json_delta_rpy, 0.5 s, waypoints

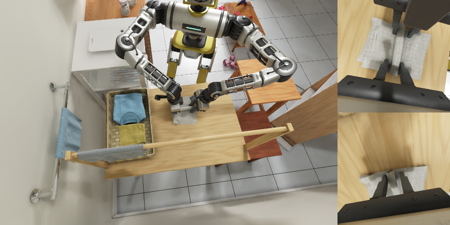R 444 -3 14, -2 6 -100, -93 -38 0, 33. L 413 88 17, 16 -40 -90, -93 -37 0, 30. Base. Camera 829 60 885, -38 -10 -92, -26 97 0

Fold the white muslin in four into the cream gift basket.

{"right": {"position": {"x": 0.9, "y": 0.3, "z": -4.0}, "rotation": {"roll": 0.5, "pitch": 0.2, "yaw": 0.0}, "grip": 0.25}, "left": {"position": {"x": -0.3, "y": 0.9, "z": -5.0}, "rotation": {"roll": 0.4, "pitch": 0.4, "yaw": 0.0}, "grip": 0.25}}
